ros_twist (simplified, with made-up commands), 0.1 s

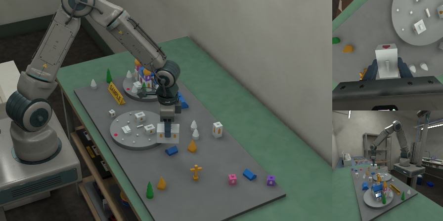R 493 -120 961, 1 -1 -100, 47 88 0, 47. Base. Camera -89 -1307 2052, 35 71 -61, 90 -44 0

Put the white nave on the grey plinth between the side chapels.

twist: {linear: {x: -0.046, y: 0.227, z: -0.012}, angular: {x: 0.07, y: -0.04, z: 0.62}}
gripper: {position: 0.036}
cmd_vel: {linear: {x: 0.000, y: 0.000}, angular: {z: 0.00}}
